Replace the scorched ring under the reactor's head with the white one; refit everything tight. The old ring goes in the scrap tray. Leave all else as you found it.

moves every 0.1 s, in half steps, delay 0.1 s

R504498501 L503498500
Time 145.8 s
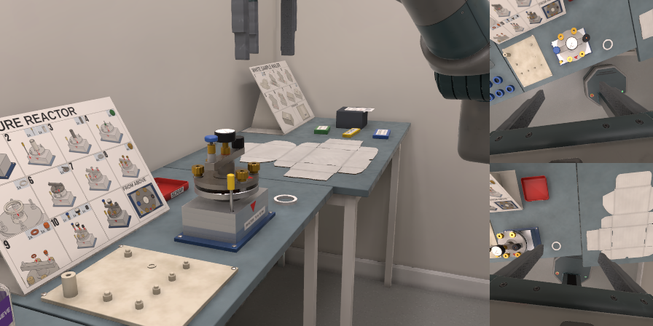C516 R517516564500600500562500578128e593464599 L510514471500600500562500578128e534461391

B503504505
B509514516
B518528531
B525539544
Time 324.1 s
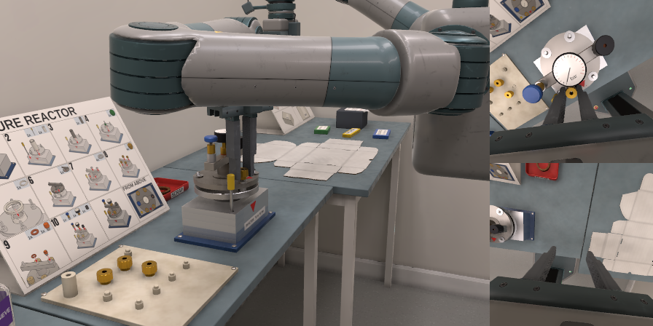C516 R523541558500600500542500591070e577471623 L497573482499600502582499557024e473512400

L502498501501598506500
hold
L503498500500518503500
hold
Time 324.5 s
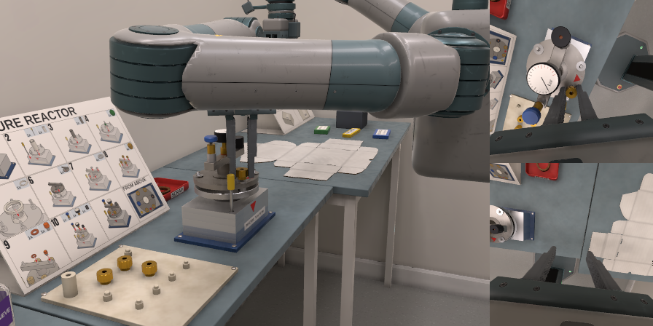C516 R523541558500600500542500591070e578471623 L498573482499600503600501508024e473513400

hold
hold
L502498501502452501510
L503498500500404500505
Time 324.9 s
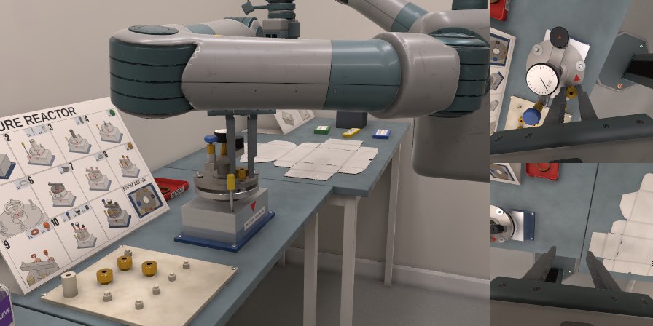C516 R523541558500600500542500591070e578471623 L498573482499600503600501508024e473513399

L503498500501368498500
L501498498502360497500e502488501
L500498500502356497500
L500498500502356497500
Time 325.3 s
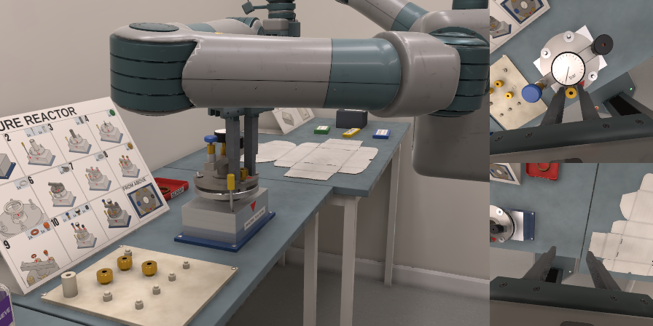C516 R523541558500600500542500591070e578471623 L498573482498600503576500565029e473512400

R503500500 L502500501502356497500
L502498501504356498500e501488496
L503498500505354496500
L503496500505354496500
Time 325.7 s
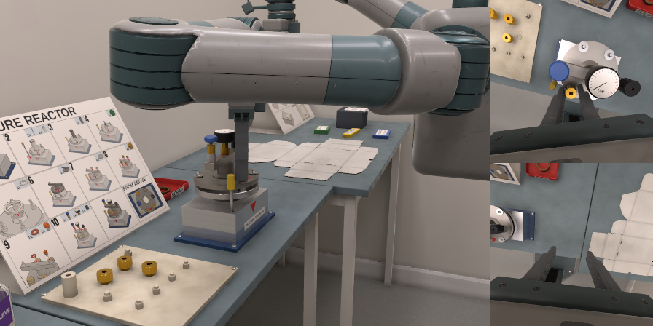C516 R523541558500600500542500591070e577471623 L497573482498600503490497599029e473510400

L504498498503356495500e501494498
L503498500503356495500
L502498501503356495500e502488501
L502498501502356497500
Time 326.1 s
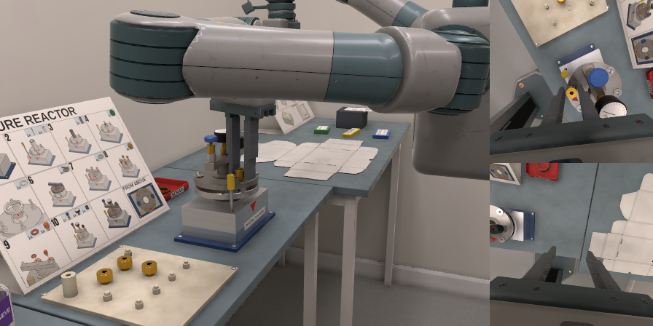C516 R523541558500600500542500591070e577471623 L498573482498600503418497558029e473509399

L501498498502356497500
L503500500502356497500e500490500
L503498500503354495500
L503498500503354495500
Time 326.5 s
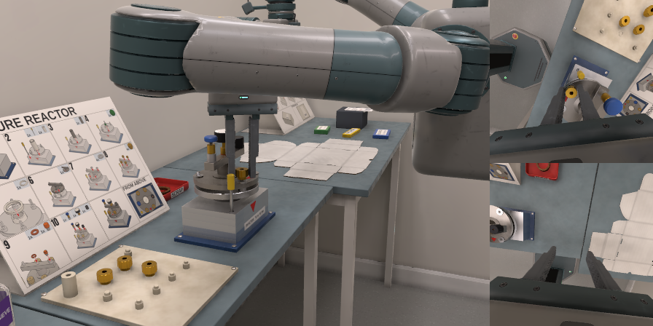C516 R523541558500600500542500591070e577471623 L497573482498600503403499476029e473507399

L503498500503354495500e501492498
L503500500502356497500
L501498498502356497500e502486501
L503498500502356497500
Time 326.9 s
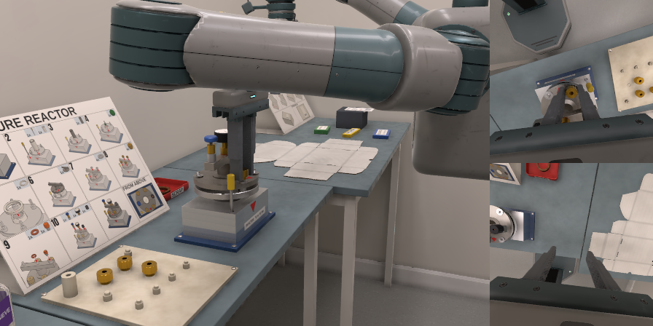C516 R523541558500600500542500591070e577471623 L498573482498600503455502411029e474505399

L500498500502356497500
L502498501503356495500e503486500
L502498501503362495500
L503498500501432498500
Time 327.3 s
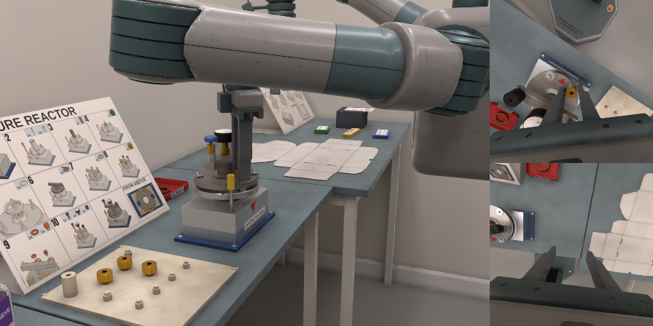C516 R523541558500600500542500591070e577471623 L497573482498600503537503407029e474503399

L503498500499524502471
L503498500498598503500
L503498500498632503500e497514500
L502498501497642505500
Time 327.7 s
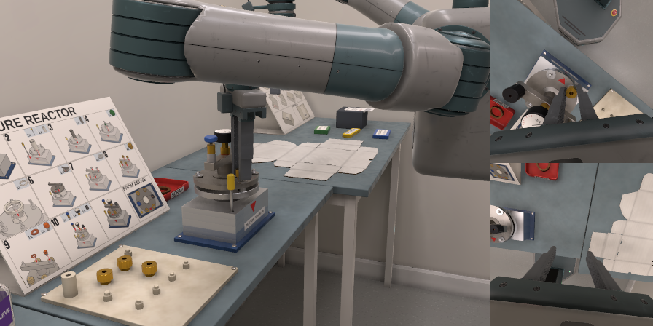C516 R523541558500600500542500591070e577471623 L498573482498600503526503403025e474503399

L502498501498646506500e498508499
L502498501498646506500
L502498501498646503500
L502498501498644503500e498510499
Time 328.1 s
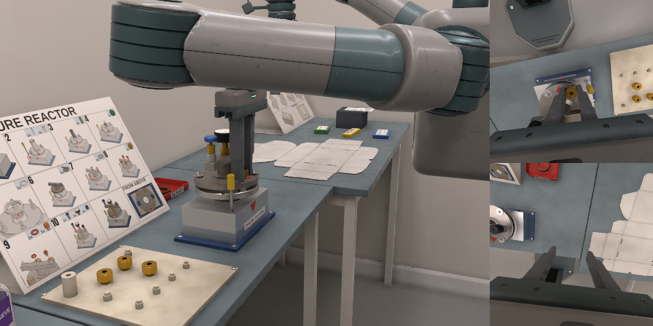C516 R523541558500600500542500591070e577471623 L498573482498600503444501417024e474504399

L502498501497644505500
L502498501498644506500
L502498501498646506500
L502498501498646506500e498514503
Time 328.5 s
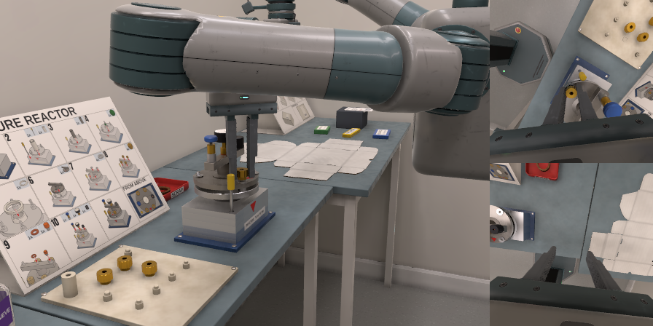C516 R523541558500600500542500591070e577471623 L498573482499600503401499488024e473506399

L502498501498644506500
L502498501498644506500e498508503
L502498501498644506500
L502498501500646507500
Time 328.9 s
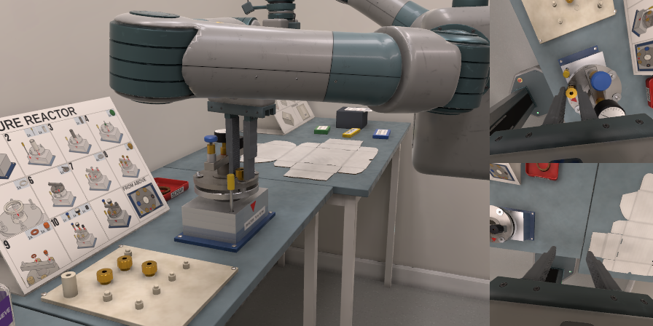C516 R523541558500600500542500591070e577471623 L497573482499600502426498567024e473509399

L502498501500646507500e500508500
L502498501499644504500
L502498501499644504500
L502498501499644504500e500510500
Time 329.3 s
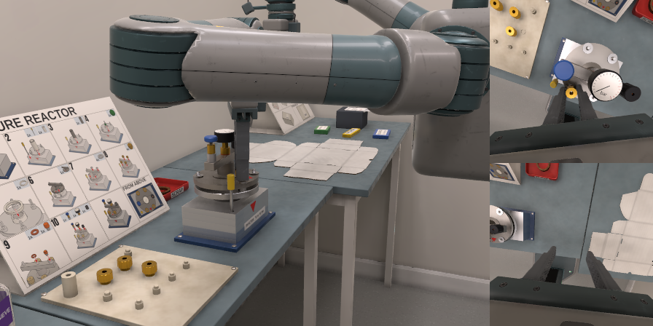C516 R523541558500600500542500591070e578471623 L497573482498600502502498600024e473510400

L502498501499644504500
L503498500498644506500
L503498500497646505500
L503498500497646505500e498512503
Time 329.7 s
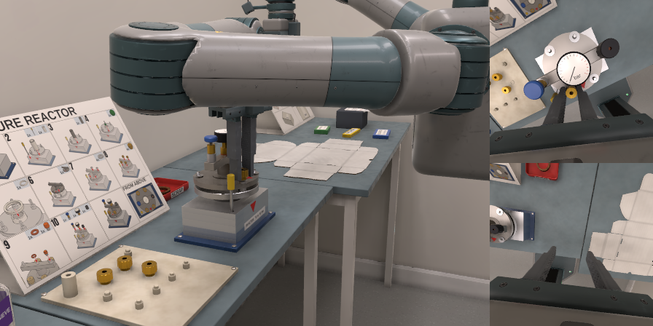C516 R523541558500600500542500591070e577471623 L497573482499600503569499572024e473512399

L503498500497616505500
L502498501499568504500
hold
L502498501500508503500
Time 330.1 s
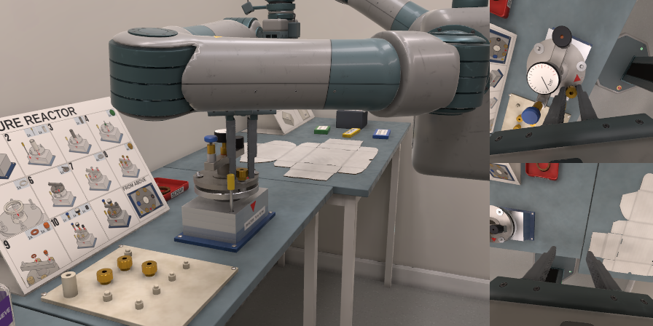C516 R523541558500600500542500591070e577471623 L498573482499600503600501509024e473514400

hold
hold
L502498501502452501510
L502498501501404498505e500490500
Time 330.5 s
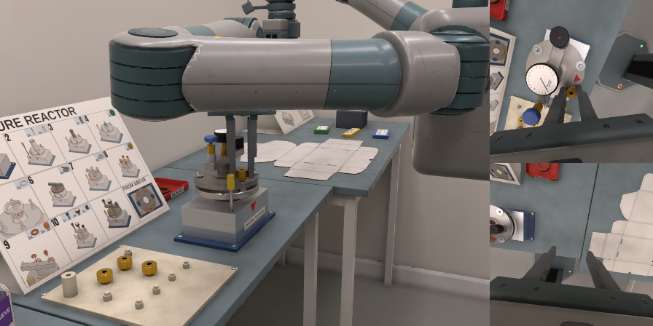C516 R523541558500600500542500591070e577471623 L498573482499600503600501508025e473514400

L503498500501370498500
L501498498502360497500
L501498498502356497500e501490498
L501500498502356497500
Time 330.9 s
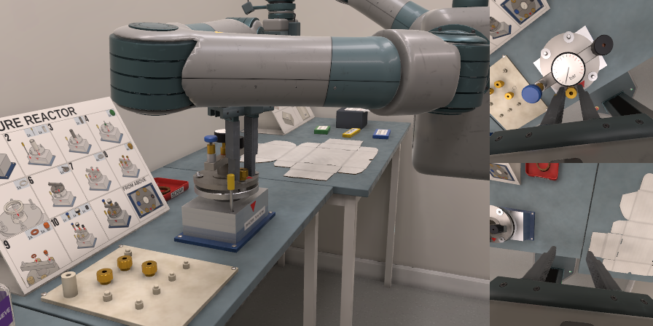C516 R523541558500600500542500591070e577471623 L497573482498600503569499573029e473512400

L503500500502356497500
L503498500503356495500e502488497
L503498500503354495500
L503498500503354495500
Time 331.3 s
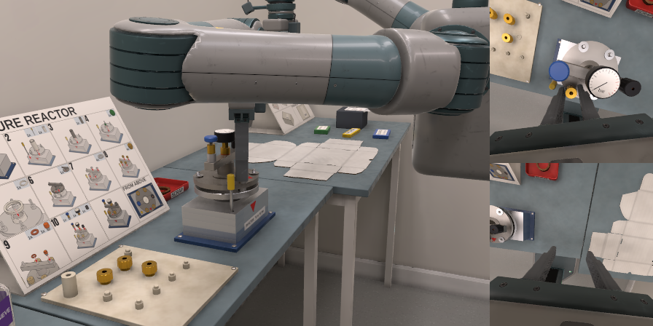C516 R523541558500600500542500591070e577471623 L497573482498600503501497600029e473510400

L503498500502356497500
L502498501502356497500e500488500
L502498501502356497500
L503498500503354495500
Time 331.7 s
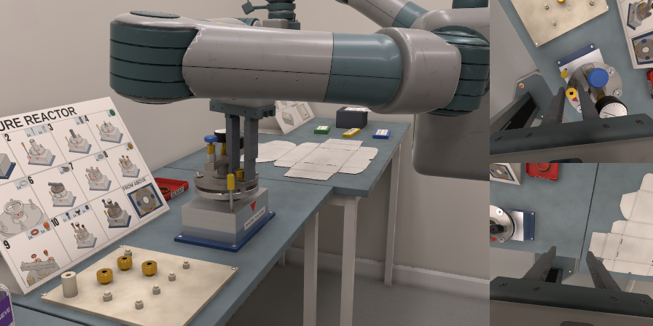C516 R523541558500600500542500591070e578471623 L497573482498600503418497558029e473509399

L503498500503354495500
L501498498502356497500e501488498
L501498498502356497500
L503498500502356497500
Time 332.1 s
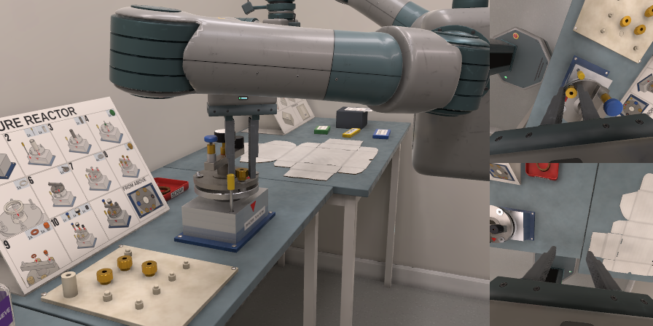C516 R523541558500600500542500591070e577471623 L497573482498600503403499476029e473507399

L503498500502356497500
L503498500502356497500e500492503
L502498501502356497500
L502498501502354497500e501484498
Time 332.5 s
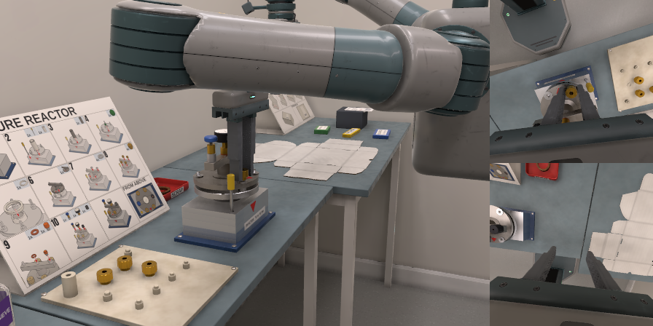C516 R523541558500600500542500591070e577471623 L497573482498600503454502411029e474505399

L503498500502354497500
L503498500502354497500
L503498500502362497500
L503498500501432498500
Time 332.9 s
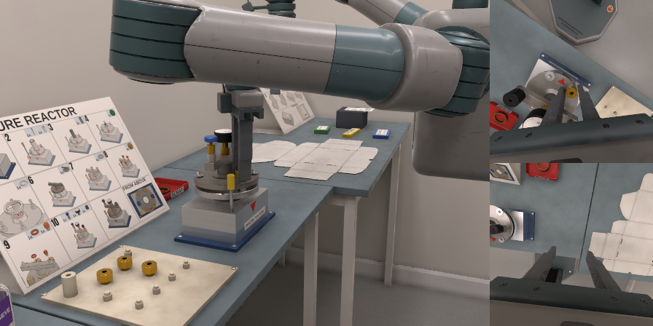C516 R523541558500600500542500591070e578471623 L498573482498600503538503407029e474503399

L501498498500524500471e500502500
L501498498498600503500
L501500498499634504500
L502500501498644506500e498512503
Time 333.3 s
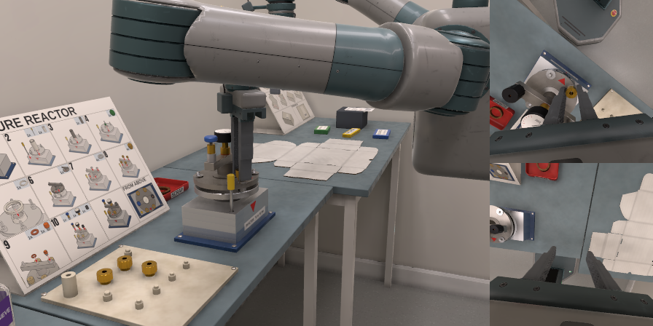C516 R523541558500600500542500591070e577471623 L498573482498600503526503403024e474503399

L502500501498644503500
L502500501497644505500
L502498501498644503500e499508502
L502498501499644504500
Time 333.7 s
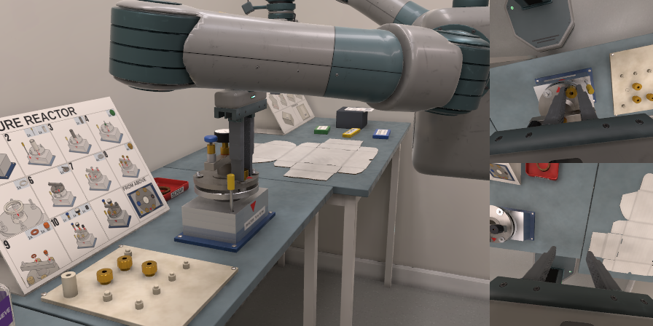C516 R523541558500600500542500591070e577471623 L498573482498600502444501417024e474505399

L502498501499646504500
L502498501498646506500
L502498501498646506500e498512503
L502498501498644506500
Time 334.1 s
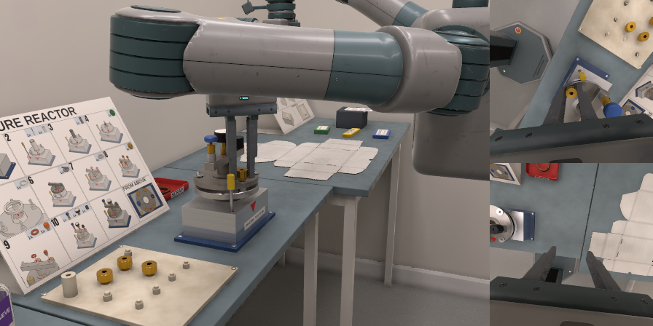C516 R523541558500600500542500591070e577471623 L498573482499600503401499488024e473507399

L502498501498644506500e499504502
L502498501498644506500
L502498501500646507500
L502498501500646507500e499510502
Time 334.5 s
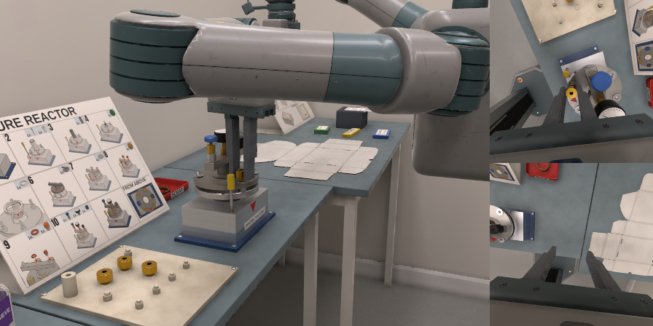C516 R523541558500600500542500591070e578471623 L498573482500600502426498567024e473508399

L502498501500644507500
L502498501500644507500
L502498501499644504500e498514499
L502498501499644504500
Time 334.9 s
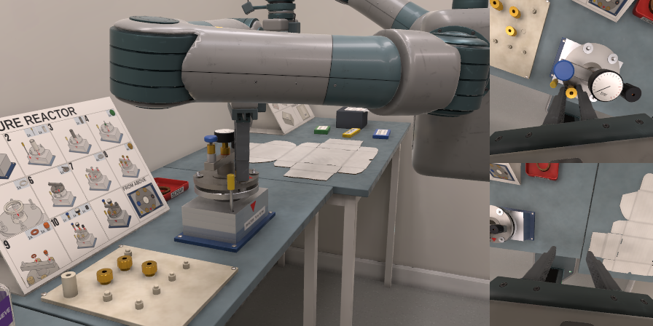C516 R523541558500600500542500591070e578471623 L497573482498600502502498600024e473510400

L502498501498644503500e499510502
L502498501498646506500
L503498500497646505500e498510503
L503498500498644506500
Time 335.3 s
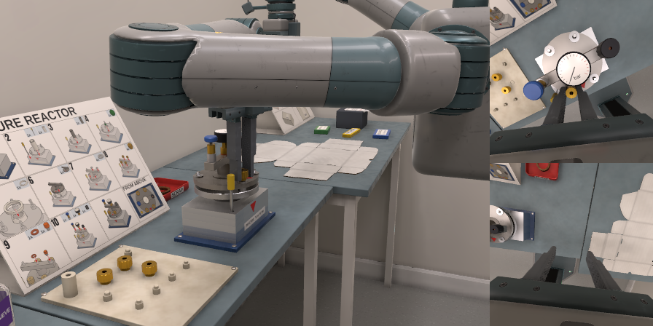C516 R523541558500600500542500591070e577471623 L497573482499600503577499564024e473512399

L503498500497614505500
L503498500498570503500
hold
hold
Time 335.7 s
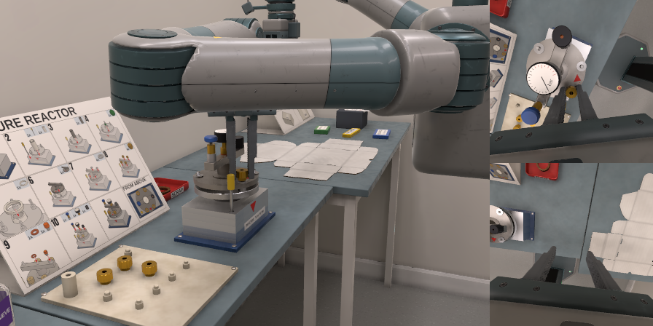C516 R523541558500600500542500591070e577470623 L498573482499600503600501509024e473514400

hold
hold
L502498501502452501510e501488498
L502498501502404501505
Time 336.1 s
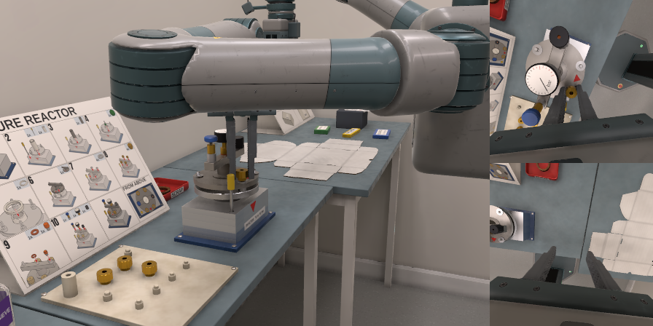C516 R523541558500600500542500591070e577470623 L498573482499600503600501508025e473514400

L501498498501368498500
L501498498502360497500
L501500498503356495500e501494498
L502500501503356495500
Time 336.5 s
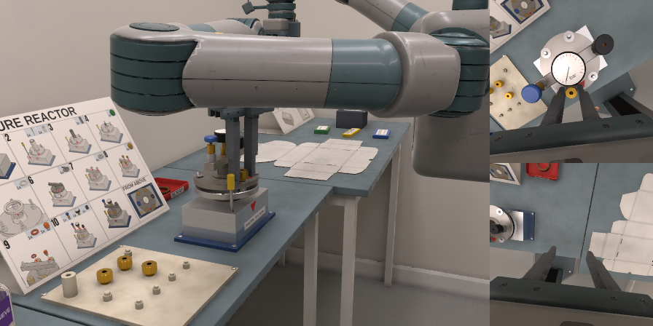C516 R523541558500600500542500591070e578471623 L497573482498600503569499573029e473512400

L502498501503356495500
L503498500502356497500e500490500
L503498500502354497500
L503498500502354497500
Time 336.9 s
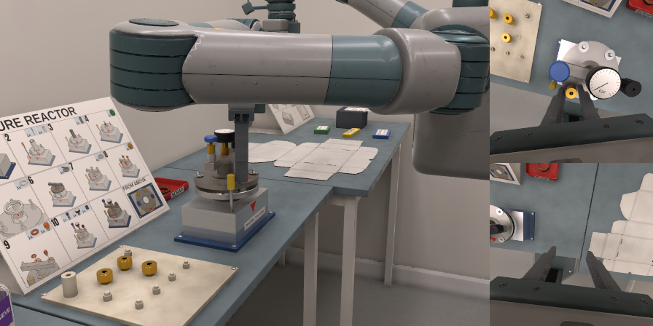C516 R523541558500600500542500591070e577471623 L497573482498600503490497599029e473511399

L503498500503356495500e501492498
L503498500503356495500
L501498498503356495500e503484495
L502498501502356497500
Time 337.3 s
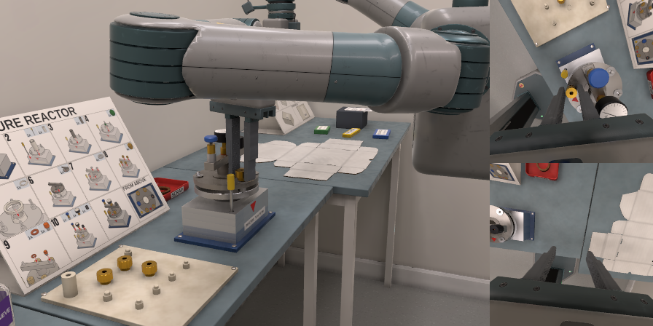C516 R523541558500600500542500591070e577471623 L498573482498600503418497558029e473509399

L502498501502356497500
L503498500502356497500
L503498500502354497500e500492497
L501498498504354498500
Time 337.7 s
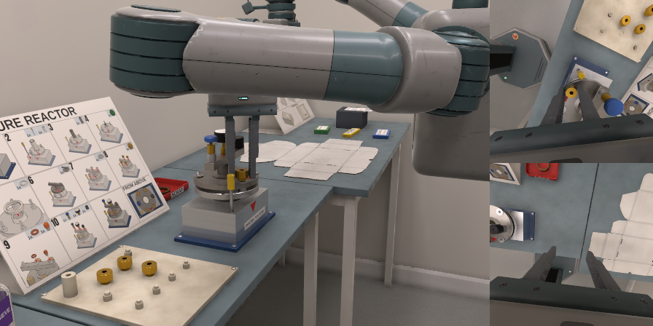C516 R523541558500600500542500591070e578471623 L498573482498600502403499476029e473507399

L503498500504354498500
L503498500503356495500e503488500
L503498500503356495500
L500498500503356495500
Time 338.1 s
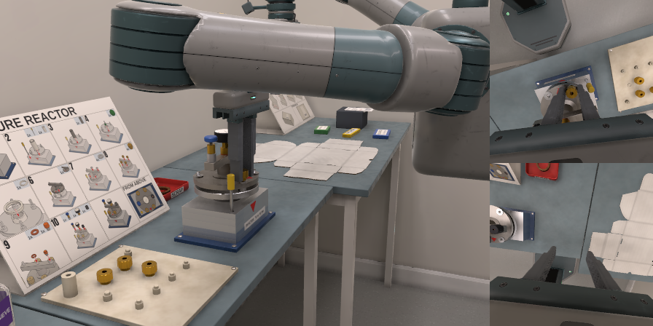C516 R523541558500600500542500591070e577471623 L498573482498600503454502411029e474505399

L503498500502356497500
L502498501502356497500e500488503
L503498500502362497500
L503498500501432498500
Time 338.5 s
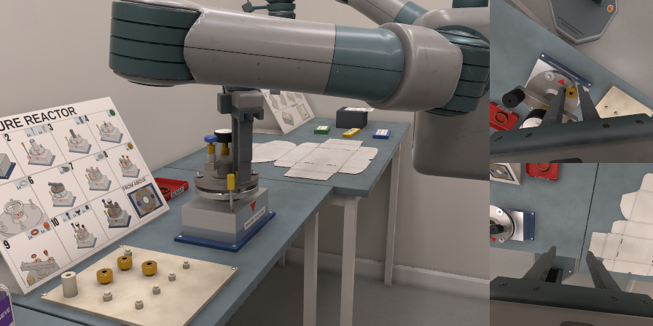C516 R523541558500600500542500591070e577471623 L497573482498600503537503407029e474504399

L503498500499524502471
L503498500498598503500e497510500
L502498501498632503500
L502498501498642503500e498508499
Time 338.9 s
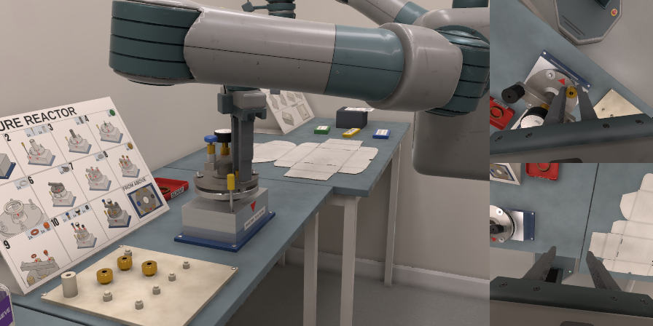C516 R523541558500600500542500591070e577471623 L498573482498600503526503403024e474503399

L502498501498644503500
L502498501498646506500
L502498501498646506500e497514500
L502498501498646506500
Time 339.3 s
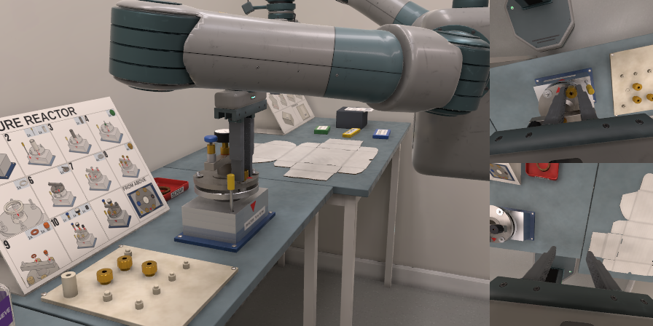C516 R523541558500600500542500591070e577471623 L498573482498600503444501417024e474505399

L502498501497644505500e498508503
L502498501497644505500
L502498501497644505500
L502498501498646506500e499508502
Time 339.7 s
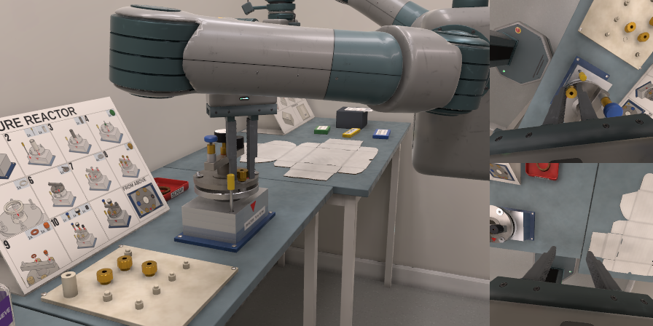C516 R523541558500600500542500591070e577471623 L498573482499600503401499488024e473507399

L502498501498646506500
L502498501498644506500
L502498501500644507500
L502500501500644507500e499510502
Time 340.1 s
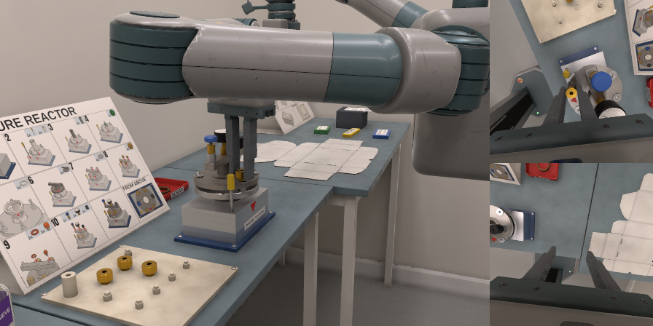C516 R523541558500600500542500591070e578471623 L497573482499600502426498567024e473509399

L502500501500646507500
L502500501500646507500
L502500501499646504500e500508500
L502500501499644504500
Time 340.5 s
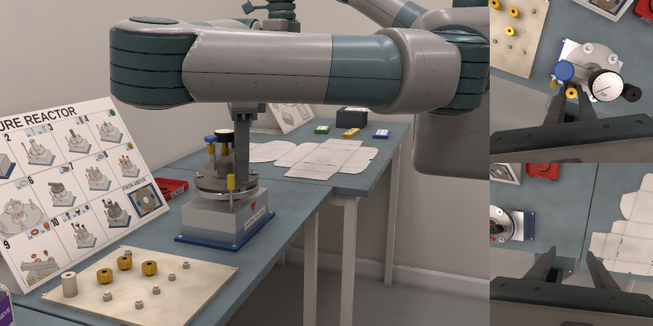C516 R523541558500600500542500591070e577471623 L497573482498600502502498600024e473510400

L503500500499644504500
L503500500498644506500
L503500500497644505500e498508503
L503498500497644505500
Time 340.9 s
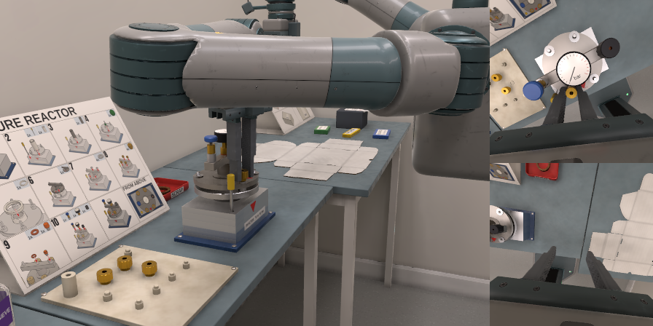C516 R523541558500600500542500591070e578471623 L497573482498600503577499564024e473512399

L503498500497616505500
L503498500498570503500
hold
hold
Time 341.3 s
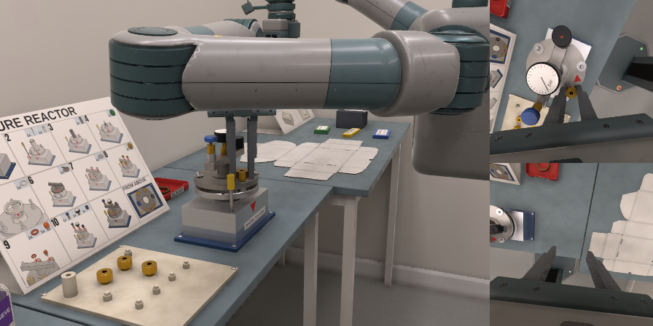C516 R523541558500600500542500591070e577471623 L498573482499600503600500509024e473513399

hold
hold
L503498500500500503510
L503498500500500503505
hold
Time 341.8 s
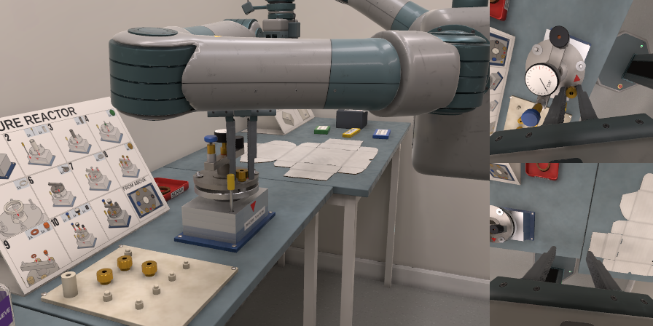C516 R523541558500600500542500591070e577471623 L498573482499600503600501507029e473513399

L500498500
L500498500500490500500
L500498500500450500500
L503498500501406498500e499496504
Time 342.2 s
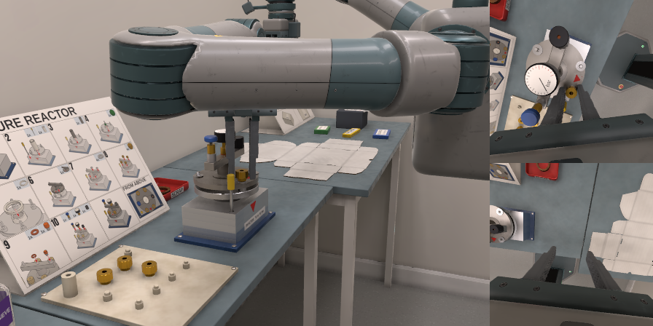C516 R523541558500600500542500591070e577471623 L497573482498600503600501508029e473513399

L503498500502376497500
L503498500503364495500e502488497
L503498500503360495500
L503498500503360495500
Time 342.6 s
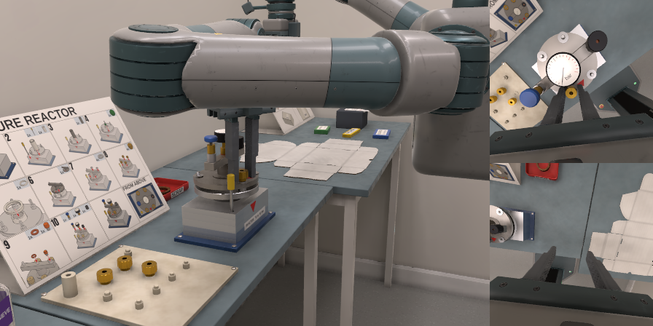C516 R523541558500600500542500591070e577471623 L497573482498600503576500565029e473512400

L503498500502360497500
L502498501502360497500e499492502
L502500501502360497500
L502498501503360495500
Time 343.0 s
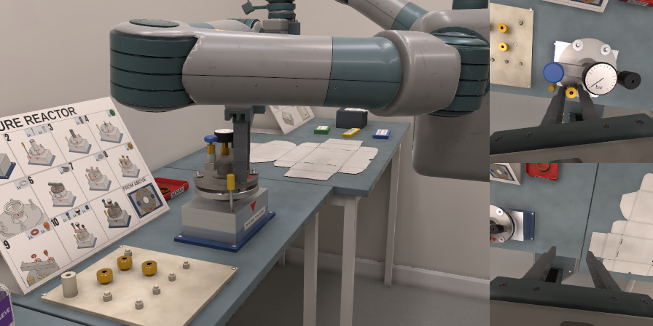C516 R523541558500600500542500591070e578471623 L498573482498600503514498599029e473511400

L501500498503360495500e502490497
L501498498503360495500
L501498498502360497500
L503498500502362497500
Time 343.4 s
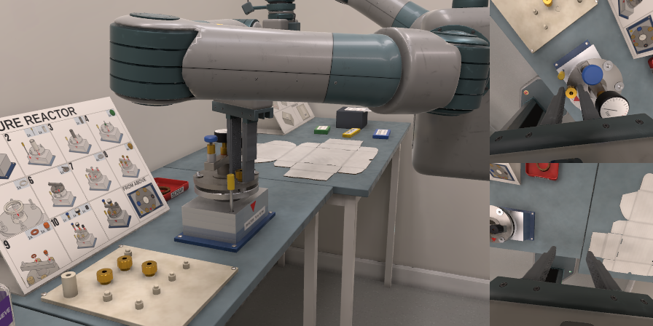C516 R523541558500600500542500591070e577471623 L497573482498600503429497570029e473509399

L503498500502362497500e500492500
L503498500502360497500
L503498500504360498500e501488498
L503498500504360498500
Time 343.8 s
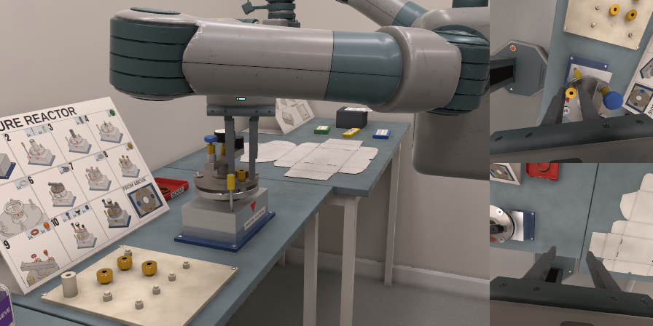C516 R523541558500600500542500591070e577471623 L497573482498600502400498495029e473507399

L503498500502360497500e501488498
L502498501503360495500
L502498501503360495500
L503498500502360497500e500492500
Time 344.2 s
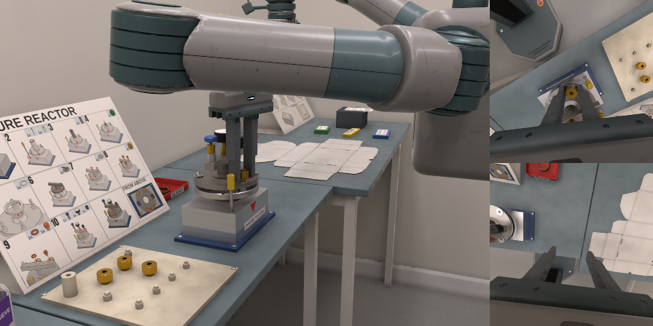C516 R523541558500600500542500591070e577471623 L498573482498600503436501423029e474505399

L501498498502368497471
L503498500501406498500
hold
hold
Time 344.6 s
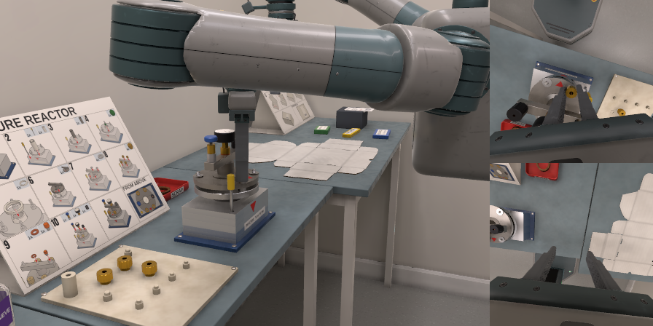C516 R523541558500600500542500591070e577471623 L497573482498600502506503400025e474504399

L502498501500504500500
L502498501500546500500
L502500501499590502500e498508499
L502500501499622504500
